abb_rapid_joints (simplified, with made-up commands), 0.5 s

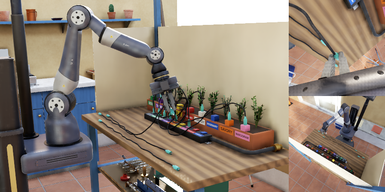R joints 30 23 92 -15 51 -88, 441 -275 180, 13 -31 -94, 89 -37 25, 12. Torso joints 492. Base. Camera -290 -1505 505, 44 88 -19, 89 -45 -4
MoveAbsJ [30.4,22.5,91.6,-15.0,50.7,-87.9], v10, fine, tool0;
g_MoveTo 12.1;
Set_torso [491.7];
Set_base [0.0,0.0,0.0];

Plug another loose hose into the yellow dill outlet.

MoveAbsJ [24.6,22.1,87.5,2.2,54.3,-77.7], v300, fine, tool0;
g_MoveTo 0.3;
